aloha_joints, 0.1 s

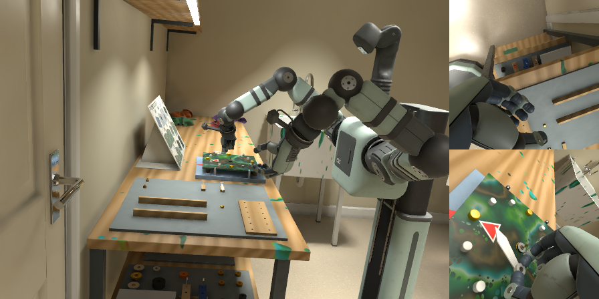R joints 132 5 14 86 70 -39 65, 498 -339 94, 2 0 -100, -32 -95 0, 3, tips 15 27 90, 15 47 92, 5 38 52, -8 35 47. L joints 145 72 68 93 85 -38 66, 473 336 267, 56 -79 -24, 14 -19 97, 25, tips 12 -21 105, 18 -58 106, 4 -58 106, -10 -58 102. Torso joints 622. Base. Camera 622 1201 500, -8 -97 -24, -99 5 9
[2.538, 1.261, 1.183, 1.617, 1.476, -0.667, 1.146, 0.31, 0.012, -0.021, 0.105, 0.018, -0.058, 0.106, 0.004, -0.058, 0.106, -0.010, -0.058, 0.102, 2.302, 0.093, 0.245, 1.499, 1.219, -0.684, 1.135, 0.03, 0.015, 0.027, 0.090, 0.015, 0.047, 0.092, 0.005, 0.038, 0.052, -0.008, 0.035, 0.047, 0.622, 0.000, 0.000, 0.000]

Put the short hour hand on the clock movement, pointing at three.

[2.538, 1.261, 1.183, 1.618, 1.476, -0.667, 1.147, 0.31, 0.012, -0.020, 0.105, 0.018, -0.058, 0.106, 0.004, -0.058, 0.106, -0.010, -0.058, 0.102, 2.220, 0.045, 0.043, 1.332, 1.206, -0.993, 1.271, 0.00, 0.016, 0.033, 0.088, 0.017, 0.040, 0.089, 0.005, 0.038, 0.052, -0.008, 0.035, 0.048, 0.622, 0.000, 0.000, 0.000]
